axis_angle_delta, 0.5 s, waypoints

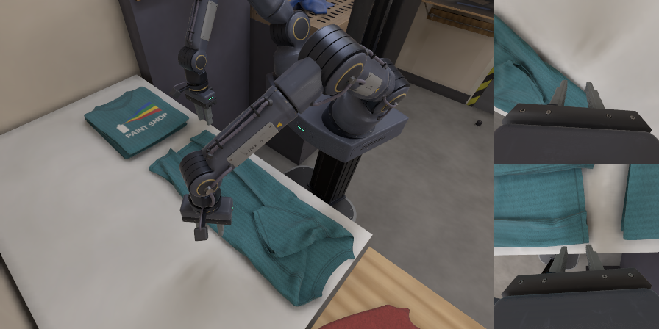R 423 -180 88, -3 9 -100, 28 -96 -10, 36. L 602 243 107, 0 0 -100, 81 -58 0, 36. Base. Camera 707 590 756, -34 -57 -75, -86 51 0

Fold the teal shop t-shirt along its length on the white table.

right position: 1.6 2.9 0.0; rotation: 0.06 -0.03 1.00 5.6
left position: 0.0 0.0 0.0
base: 0.1 1.1 -5.2
